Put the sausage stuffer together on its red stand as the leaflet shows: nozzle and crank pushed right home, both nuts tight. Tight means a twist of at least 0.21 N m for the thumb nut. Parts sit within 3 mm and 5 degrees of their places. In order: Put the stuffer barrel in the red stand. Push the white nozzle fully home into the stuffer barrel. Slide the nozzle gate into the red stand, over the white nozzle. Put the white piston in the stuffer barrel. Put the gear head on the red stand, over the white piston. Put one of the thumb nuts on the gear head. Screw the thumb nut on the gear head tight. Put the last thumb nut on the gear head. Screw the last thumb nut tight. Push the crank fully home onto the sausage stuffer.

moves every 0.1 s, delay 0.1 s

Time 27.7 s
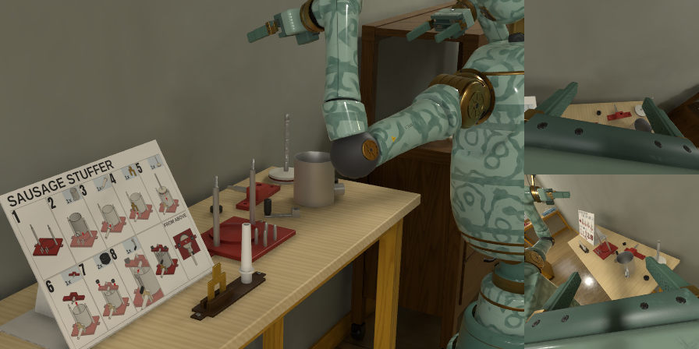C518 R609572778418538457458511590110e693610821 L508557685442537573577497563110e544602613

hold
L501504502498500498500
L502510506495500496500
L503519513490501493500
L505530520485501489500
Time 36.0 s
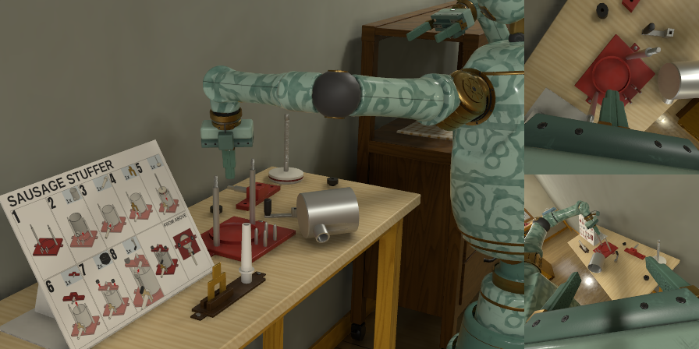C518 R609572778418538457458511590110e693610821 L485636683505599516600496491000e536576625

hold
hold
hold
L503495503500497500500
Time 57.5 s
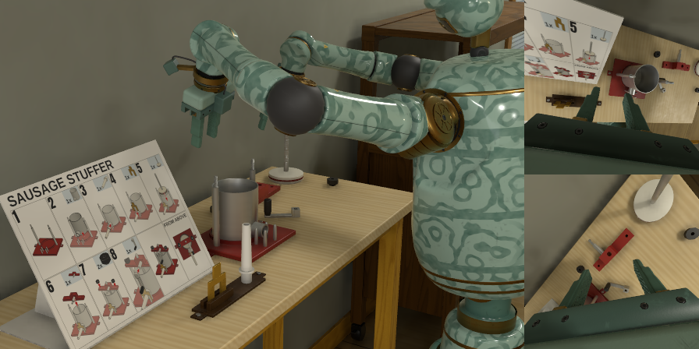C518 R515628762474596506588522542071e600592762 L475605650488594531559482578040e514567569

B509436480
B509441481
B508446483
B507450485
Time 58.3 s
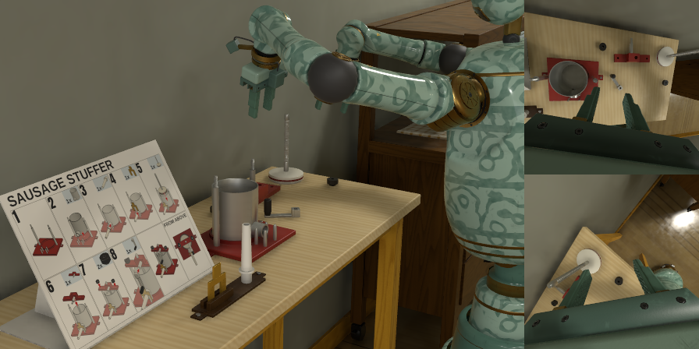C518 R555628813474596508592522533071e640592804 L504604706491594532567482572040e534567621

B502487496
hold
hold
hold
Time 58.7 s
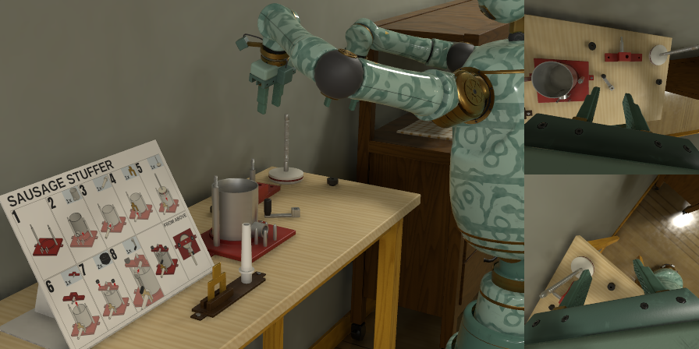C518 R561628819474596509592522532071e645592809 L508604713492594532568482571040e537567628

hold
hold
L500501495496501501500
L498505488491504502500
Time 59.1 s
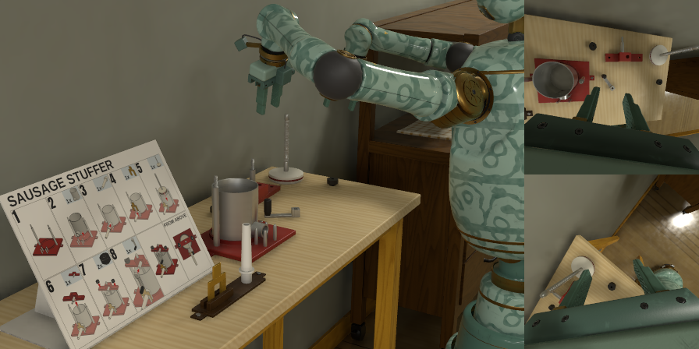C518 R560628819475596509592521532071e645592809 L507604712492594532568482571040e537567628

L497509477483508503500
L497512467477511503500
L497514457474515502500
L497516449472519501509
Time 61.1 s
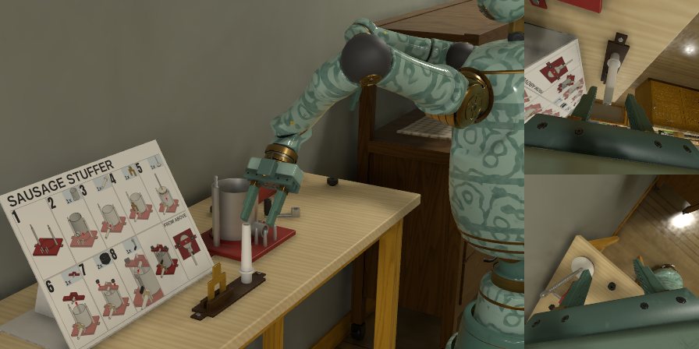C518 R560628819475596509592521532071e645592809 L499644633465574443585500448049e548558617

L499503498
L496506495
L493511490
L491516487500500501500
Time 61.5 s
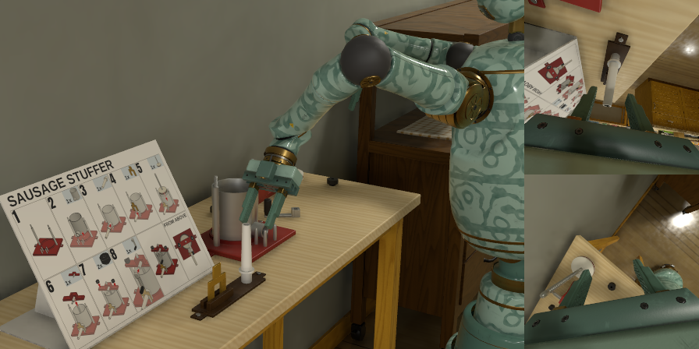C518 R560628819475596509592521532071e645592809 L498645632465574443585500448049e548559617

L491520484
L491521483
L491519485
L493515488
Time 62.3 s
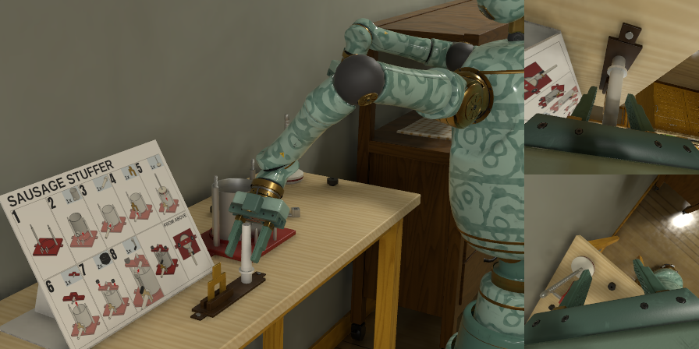C518 R560628819475596509592521532071e645592809 L491658622465574443585500448049e545567616

L501500500
L501500500500500500460
L501499500500500500460
L500499500500500500471
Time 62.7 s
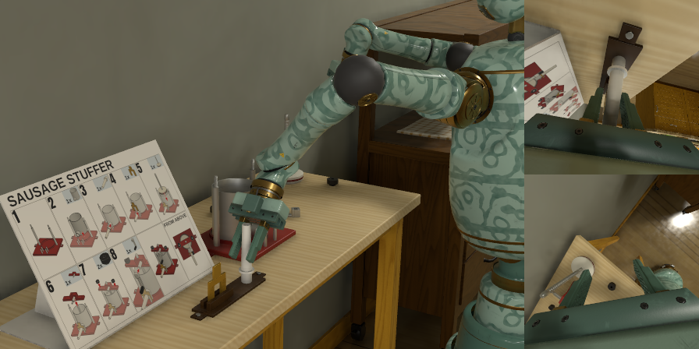C518 R560628819475596509592521532071e645592809 L491659622465574443585500448019e545567616

hold
L501499500
L501494500
L501487500
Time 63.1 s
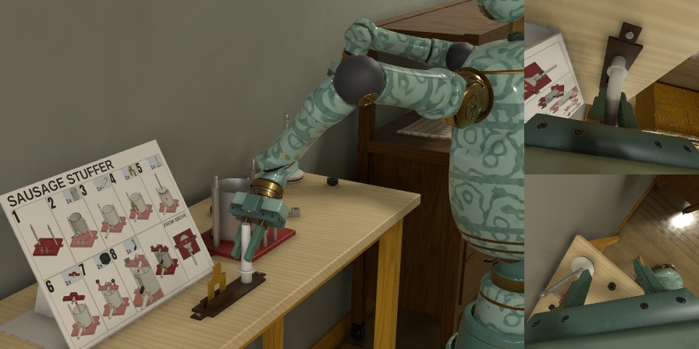C518 R560628819475596509592521532071e645592809 L491658622465574443585500448019e545567616

L500479500
L500474500
L501476500e510484498
L501483500
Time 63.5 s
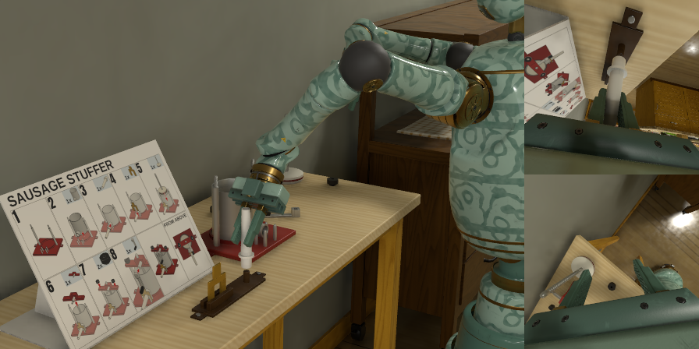C518 R560628819475596509592521532071e645592809 L491649622465574443585500448019e548561616

L500492499
hold
hold
hold
L502500502503499502500
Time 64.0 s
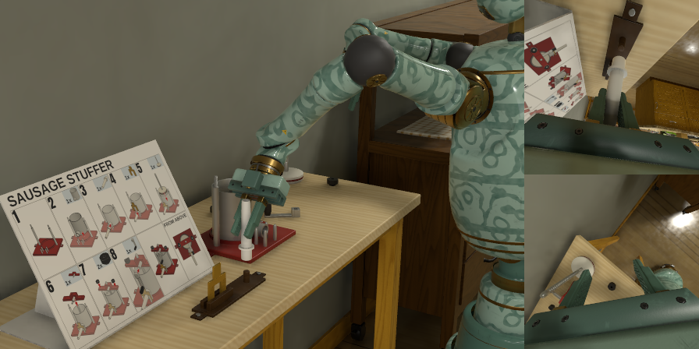C518 R560628819475596509592521532071e645592809 L491646622465574443585500448019e549558615

L504500505507497503500
L508501508513494505500
L511503511519491507500
L514505514524488508500
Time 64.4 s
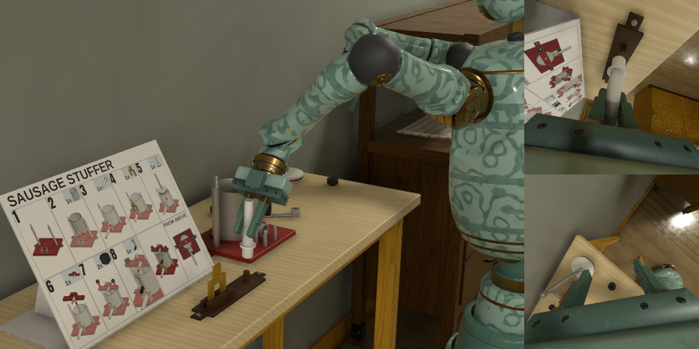C518 R560628819475596509592521532071e645592809 L493647624464578449588510453019e552557613

L516507516526485509500
L518509518527483508500
L518510518527482506500
L517511518527481505500e524512481
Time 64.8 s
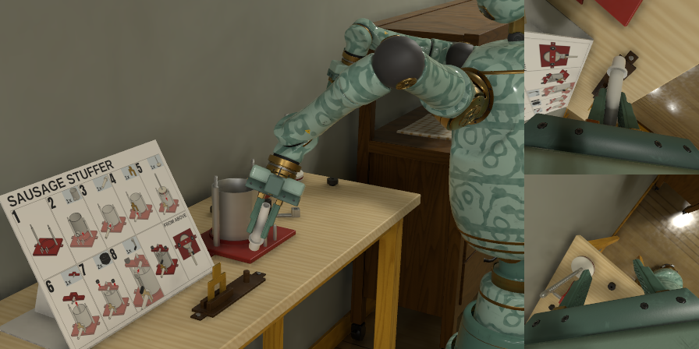C518 R560628819475596509592521532071e645592809 L500650630463589474592533482019e562558605

L517511518527481505500
L517512519527481504500
L516512520527481503500
L516513522527480501500
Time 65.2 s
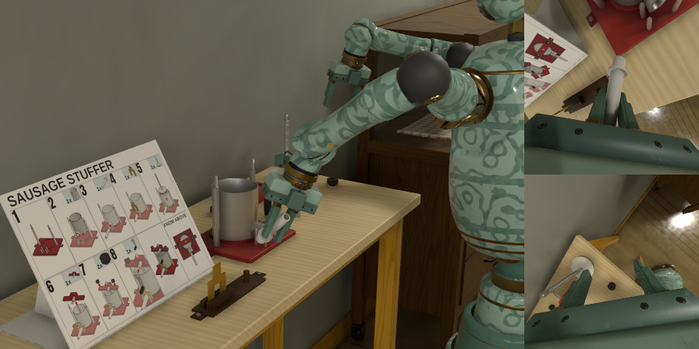C518 R560628819475596509592521532071e645592809 L508655638461592501589538525019e572564597

L516514522527481501500
L515514522527482500500
L514514523528482499500
L514515525528482499500
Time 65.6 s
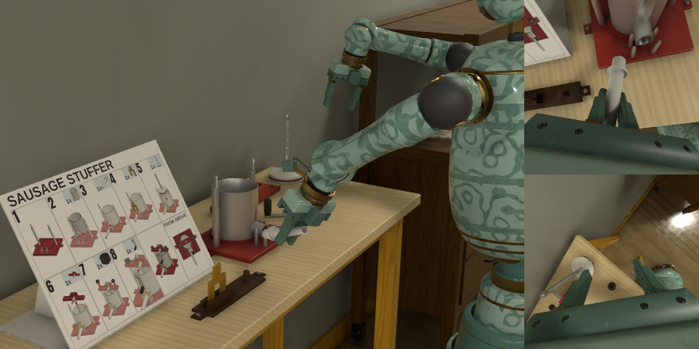C518 R560628819475596509592521532071e645592809 L515662648456586526576520562019e581574591

L513514526528483499500
L511512525525486498500
L509511522522489497500
L505508516516493498500
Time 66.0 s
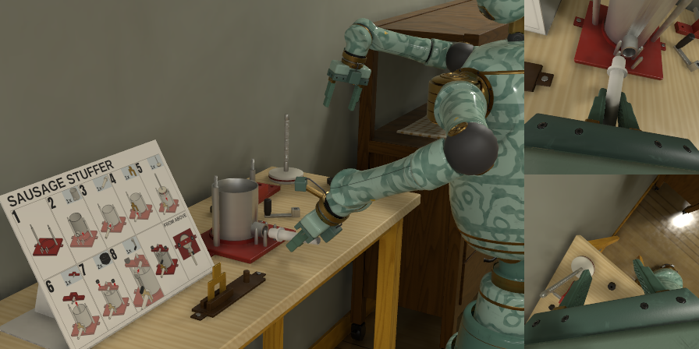C518 R560628819475596509592521532071e645592809 L520668659449572548557487581019e592594588

L503505510510496499500
L502502505
L501500501501500500500
hold
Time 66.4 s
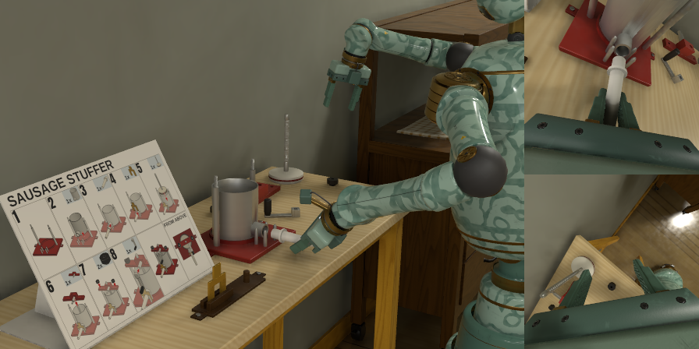C518 R560628819475596509592521532071e645592809 L522671664447565555551472581019e596603588

hold
hold
L501500502
L500500504501500500500
L498500503
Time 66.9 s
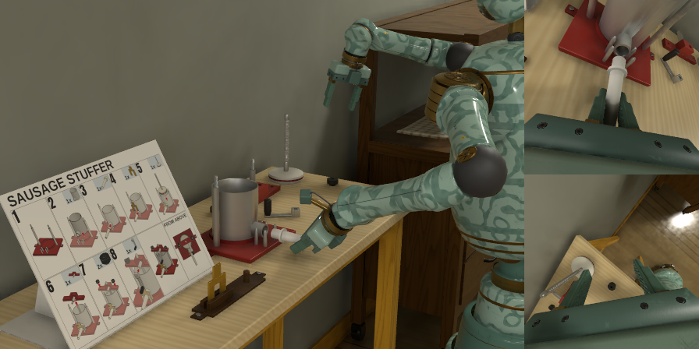C518 R560628819475596509592521532071e645592809 L522671665447564556551472581019e596603588

L497500503
L496500503
L496499503
L496499503
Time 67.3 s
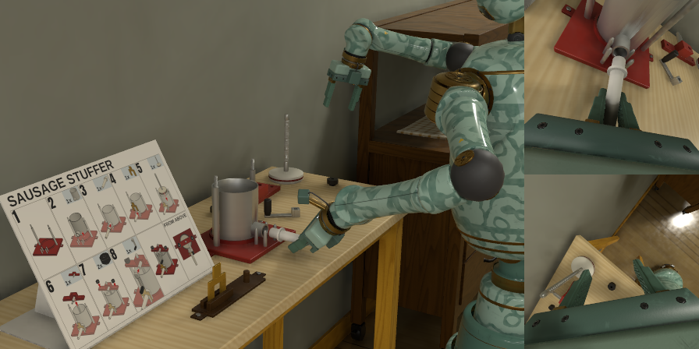C518 R560628819475596509592521532071e645592809 L521671666447564556551471581019e595605589

L495500502
L495500502
L496499503
L496499503
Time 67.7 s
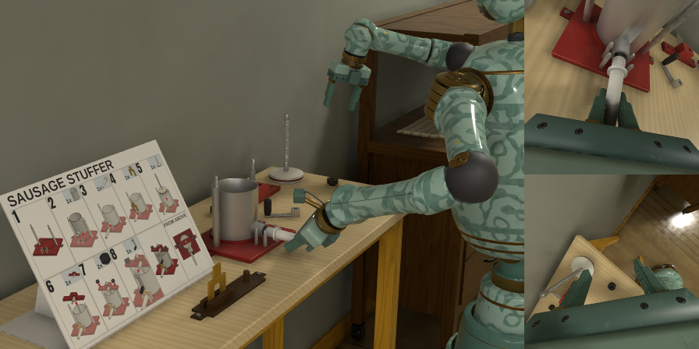C518 R560628819475596509592521532071e645592809 L519671668447564556551471581019e593606589

L495500503
L495500503
L496499503
L496499502
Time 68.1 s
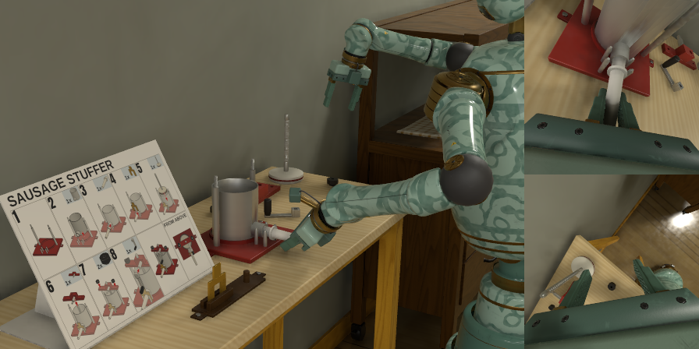C518 R560628819475596509592521532071e645592809 L517671669447564556551471581019e591607590

L496499502
L496499503
L495500503
L495500503
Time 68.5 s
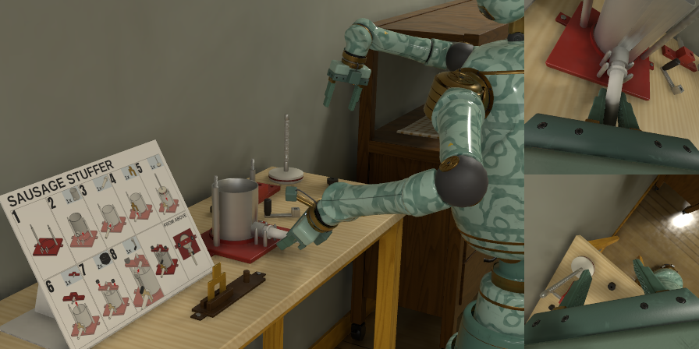C518 R560628819475596509592521532071e645592809 L515671670447564556551471581019e589608590

L496499503
L496499503
L496499502
hold
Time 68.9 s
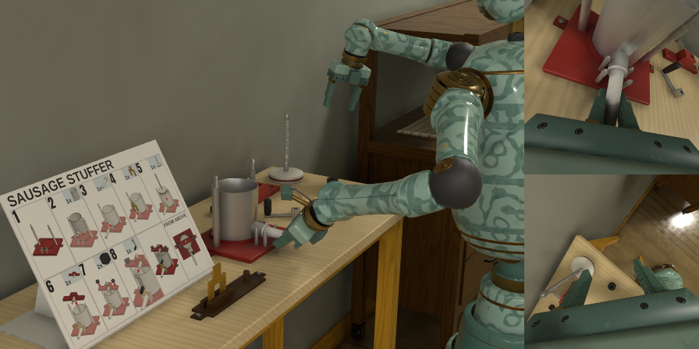C518 R560628819475596509592521532071e645592809 L513671671447564556551471581019e586609591

hold
L499500502
hold
hold
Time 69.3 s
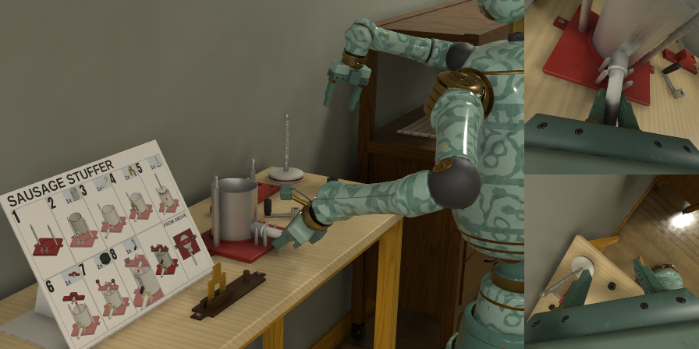C518 R560628818475596509592521532071e645592809 L512671672447564556551471581019e586609591

L500500500
hold
hold
hold
L500500500
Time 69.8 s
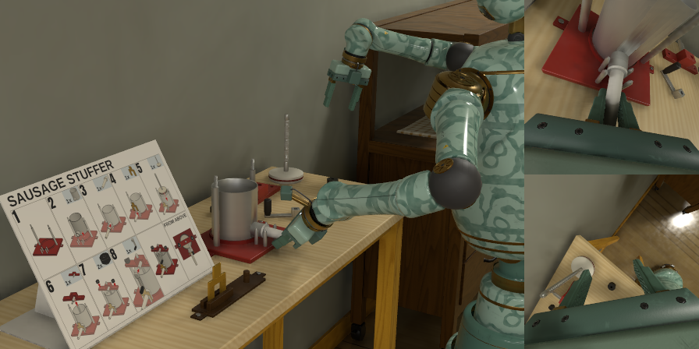C518 R560628819475596509592521532071e645592809 L512671672447564556551471581019e586609591

hold
hold
hold
L500499500500500500523
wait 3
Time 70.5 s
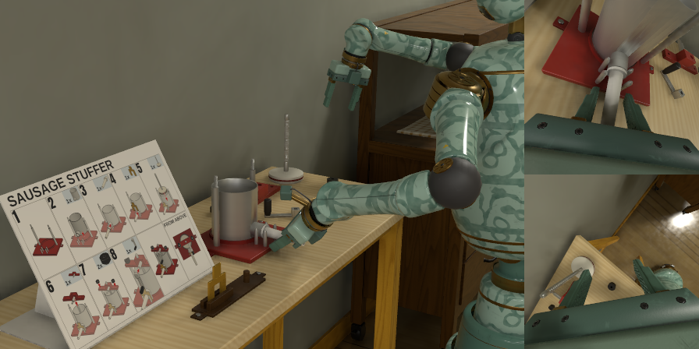C518 R560628819475596509592521532071e645592809 L512671672447564556551471581042e586609591

hold
L500497499
L499493499
L497485497500499499500
L494477494499498499500
L490475486498493495500
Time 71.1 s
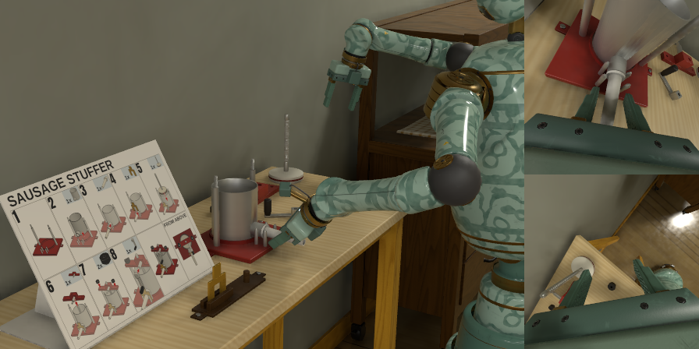C518 R560628819475596509592521532071e645592809 L512668671447564556550471581042e586607591

L487478477497486489500
L484481469495479485500
L480481461494473482493
L478482455495470482500
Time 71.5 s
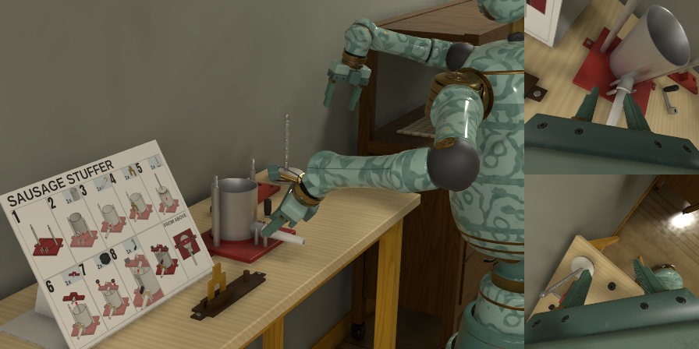C518 R560628819475596509592521532071e645592809 L506658662448575542529470591042e584599590

L478485452495469483500
L477487448495467484500
L477489446496466485500e477489507
L478492445496466486500e476492509
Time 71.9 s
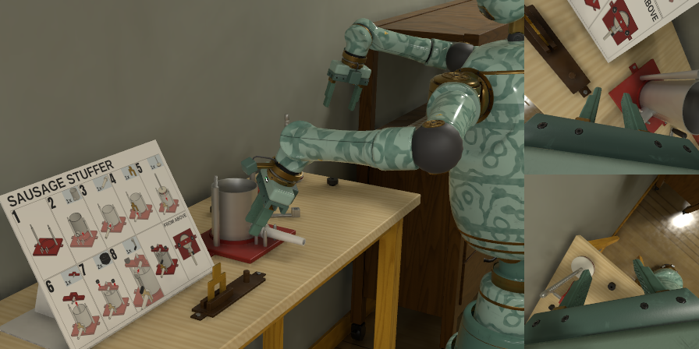C518 R560628819475596509592521532071e645592809 L497652644456588516485475596035e575591591

L479494444496466487500e473491511
L481496447496468488500e474493512
L483498451496471490500
L488500462496478492500
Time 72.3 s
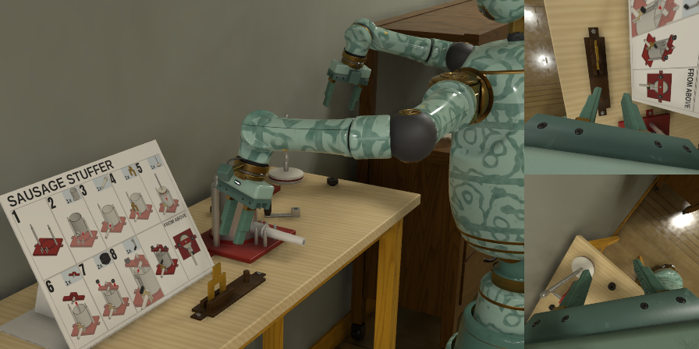C518 R560628819474596509592522532071e645592809 L485648618476597490432490572035e565588596

L492500475497485495500
L496500486498492497500
L500500493499497499500
hold
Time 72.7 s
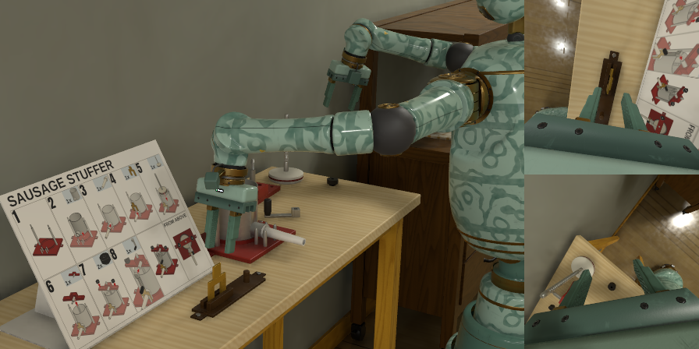C518 R560628819475596509592521532071e645592809 L481648607488598482416500554035e557587601

hold
L500500500
L499503499
L499508498
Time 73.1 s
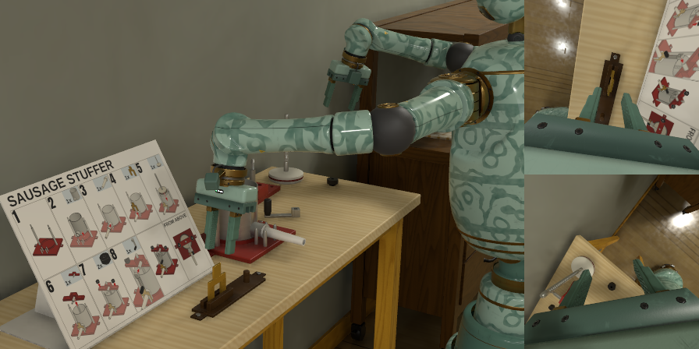C518 R560628819475596509592521532071e645592809 L481648606488598482416500554035e557587601

L498515496
L497519495
L498520495499500500500
L498518496
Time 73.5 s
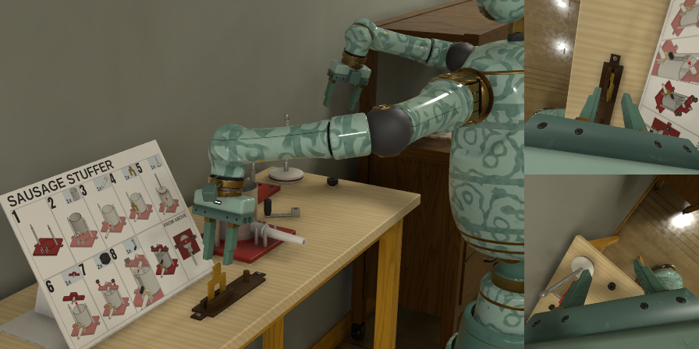C518 R560628819475596509592521532071e645592809 L480655605488598482416500554035e556588602

L499512498
L500506499
hold
L500500499
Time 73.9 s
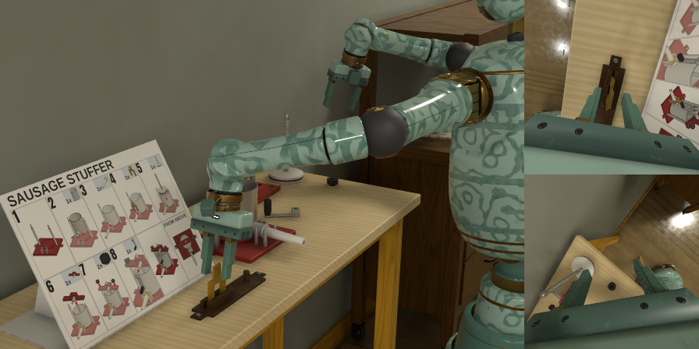C518 R560628819475596509592521532071e645592809 L479661603488598481416500554035e554589603

L500499499500500500465
hold
hold
hold
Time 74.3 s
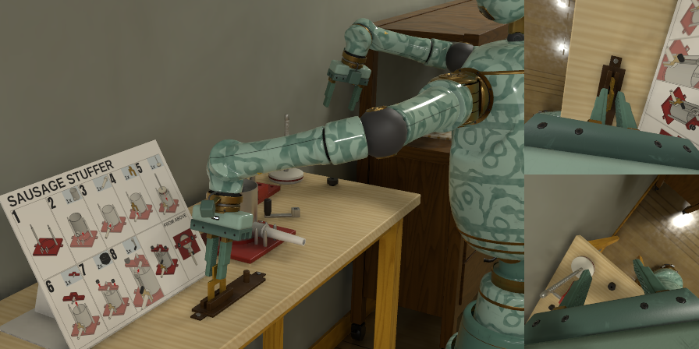C518 R560628819475596509592521532071e645592809 L479661603488598481416500554003e554589603

hold
L500496500
L501491500
L501484500
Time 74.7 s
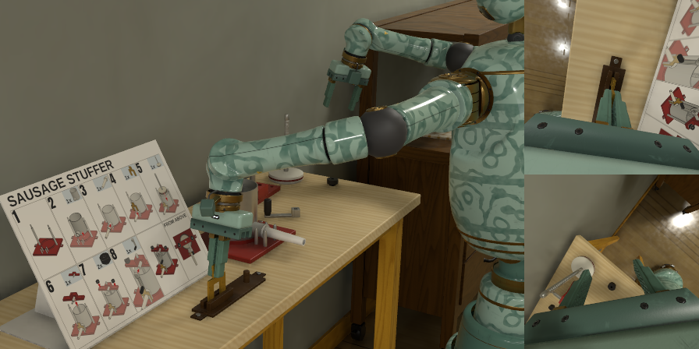C518 R560628819475596509592521532071e645592809 L479660603489598481416501554004e554589603

L501480500e504500497
L500483500
L500489500
L500494500
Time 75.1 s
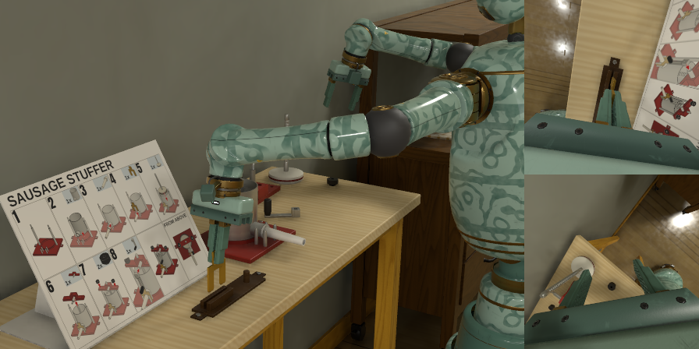C518 R560628819475596509592521532071e645592809 L479652603488598481416500554004e556588602

hold
hold
L501499500
L501498501
L502497506
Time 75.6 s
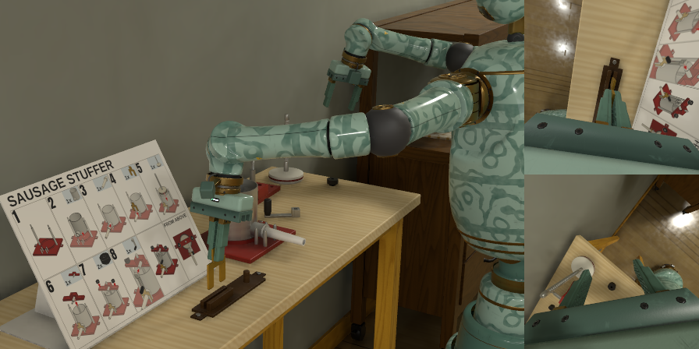C518 R560628819475596509592521532071e645592809 L479652603488598481416500554004e556588602

L505496514
L510493525
L514490536
L517489546501500500500
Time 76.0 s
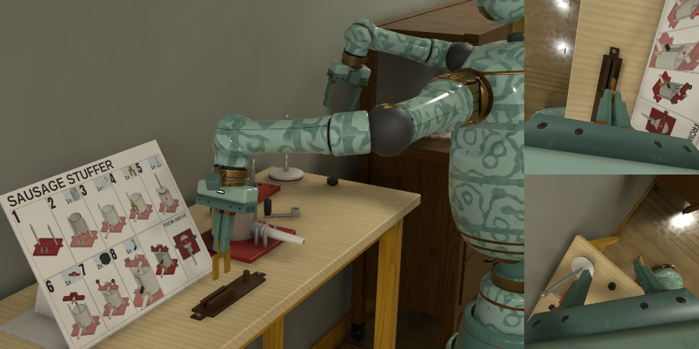C518 R560628819475596509592521532071e645592809 L482649611488597481416500554004e557587601

L520489553e500500500
L522490556e495503503
L522492558
L521495557
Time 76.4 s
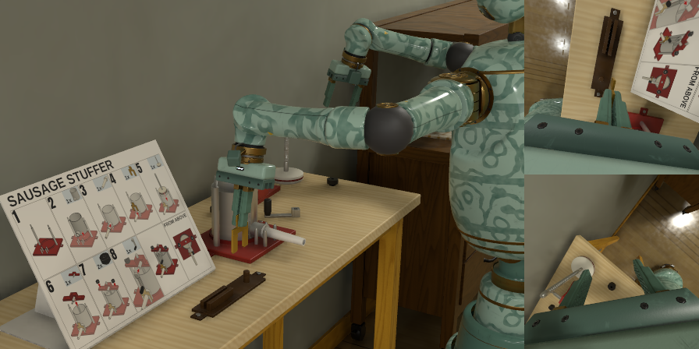C518 R560628819475596509592521532071e645592809 L490645631487597481416499554004e557587601

L521497558
L520500555
L518502553
L514504545500500499500
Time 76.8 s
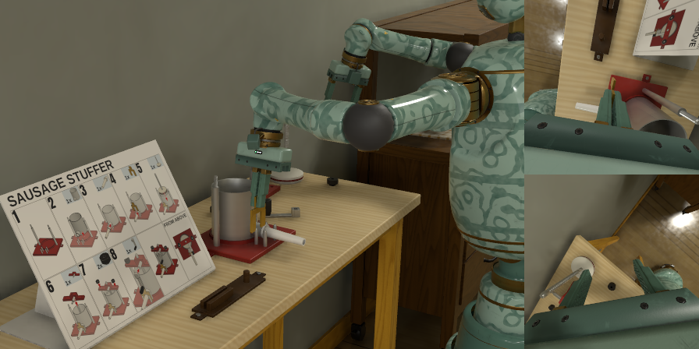C518 R560628819475596509592521532071e645592809 L500644655488597481416500554004e549587608

L510505535
L507504523
L504502513
L502500506
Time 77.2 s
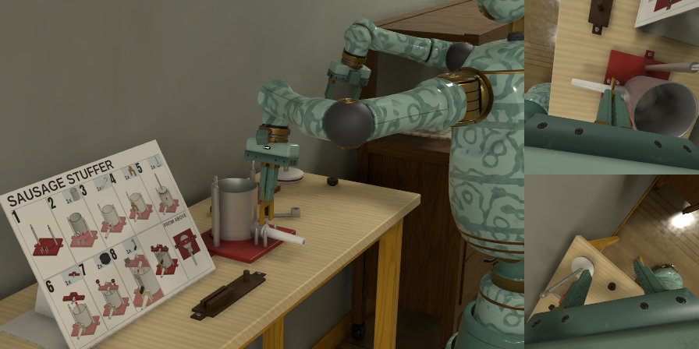C518 R560628819475596509592521532071e645592809 L505647671488597481416500554004e541588616

hold
hold
L501501499
L501503499
L501504500500500499500
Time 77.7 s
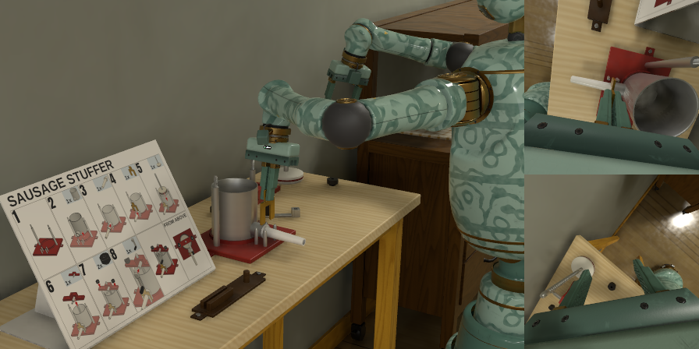C518 R560628819475596509592521532071e645592809 L506647672488598481416500554004e540588617

L501504500
L501504499
L500505499
L500505500
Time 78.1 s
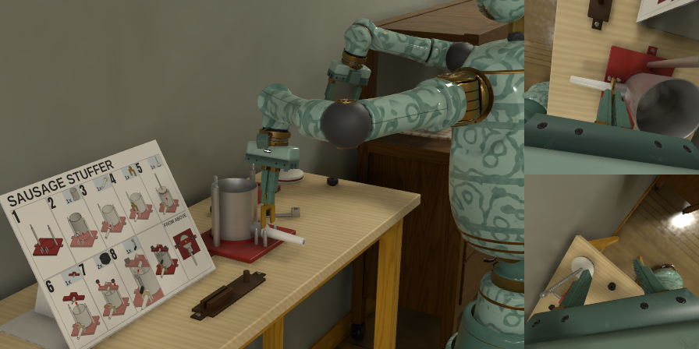C518 R560628819475596509592521532071e645592809 L506649672489598481416501554004e540588617

L501504500
L501504500
L500504500
L500505500
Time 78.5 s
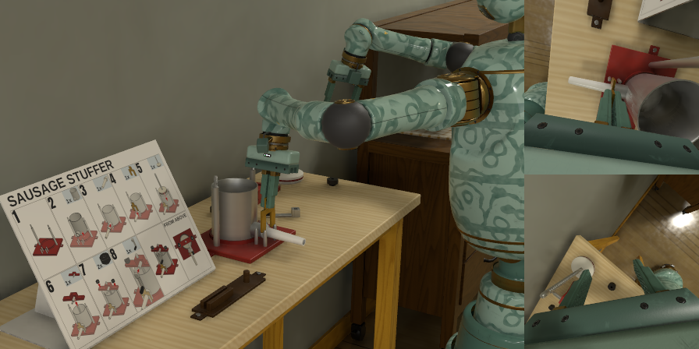C518 R560628819475596509592521532071e645592809 L506651672489598481416501554004e540589617

L501505500
L501505500
L501504500
L500504500
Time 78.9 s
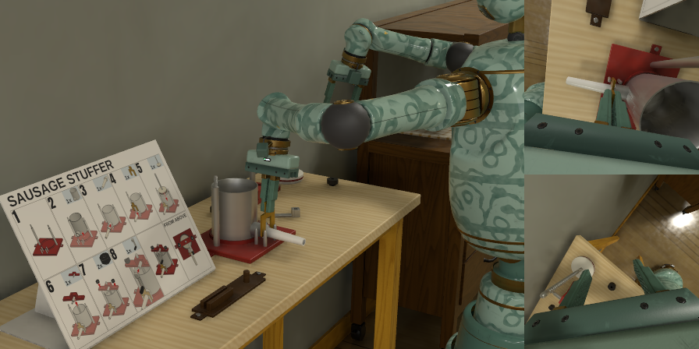C518 R560628819475596509592521532071e645592809 L506654672489598481416501554004e540589618

L500504500
L500505500
L501505500
L501504499
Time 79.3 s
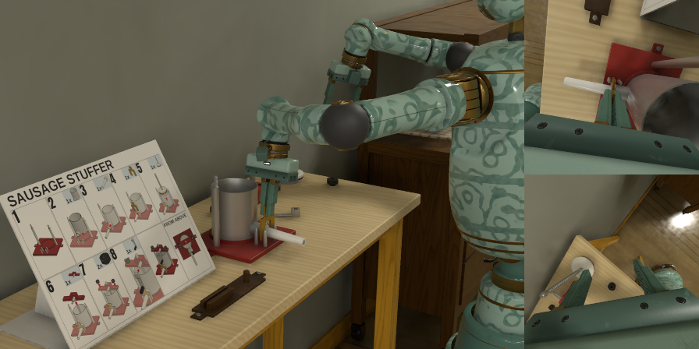C518 R560628819475596509592521532071e645592809 L505656672489598481416501554004e540589618

L500504499
L500505500
L501504500
L501503500
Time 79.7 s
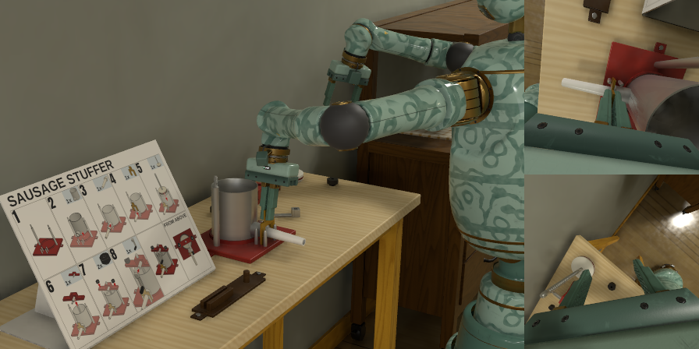C518 R560628819475596509592521532071e645592809 L506659672489598481416501554004e539590618

hold
hold
hold
L500500500500500500500
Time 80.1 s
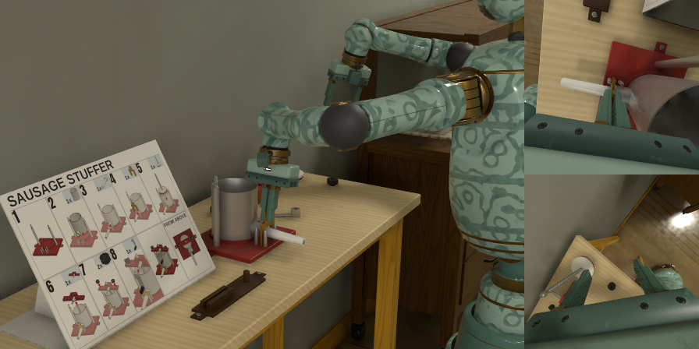C518 R560628819475596509592521532071e645592809 L506659672489597481416501554004e539590618

hold
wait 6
L500500500500500500515
hold
hold
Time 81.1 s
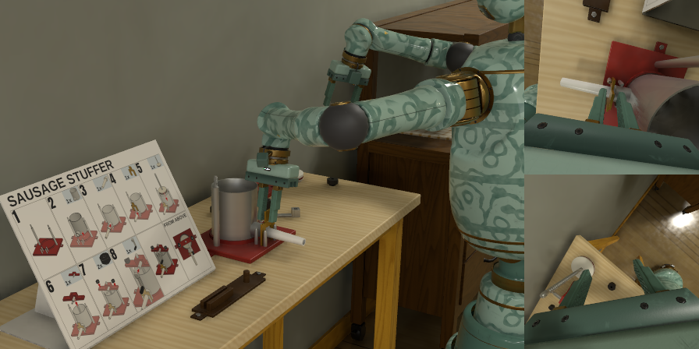C518 R560628819475596509592521532071e645592809 L505659672489597481416501554019e539590619

L501499500
L501498500
L501495501
L502490502
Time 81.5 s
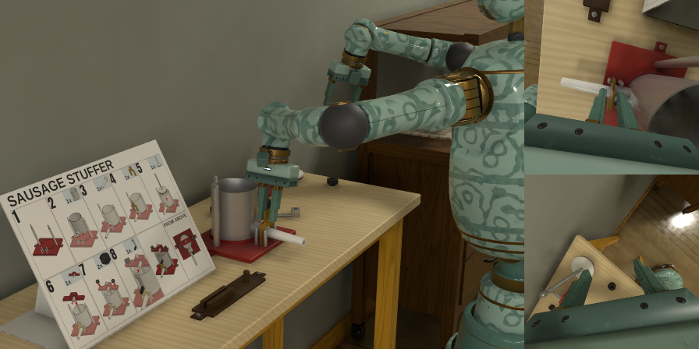C518 R560628819475596509592521532071e645592809 L506659672489597481416501554019e539590619

L503482504501501500500
L505477509501503500500
L510479519502510500500
L515483531505517501500
